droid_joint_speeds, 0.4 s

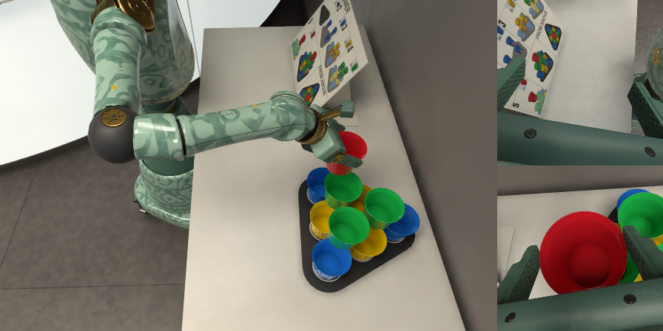R joints 42 91 -46 106 -110 41 1, 502 -483 270, 73 11 -67, 15 -99 0, 87. L joints 71 63 -35 112 -88 103 -74, 389 213 444, 4 -76 -65, -99 5 -11, 110. Torso joints 426. Base. Camera 249 -931 899, 4 55 -83, 100 -9 -1

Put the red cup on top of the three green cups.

[0.09, -0.30, 0.09, -0.62, -0.23, 0.22, -0.01, 0.26, 0.00, 0.00, 0.00, 0.00, 0.00, 0.00, 0.00, 0.00, 0.000, 0.000, 0.000, 0.000]
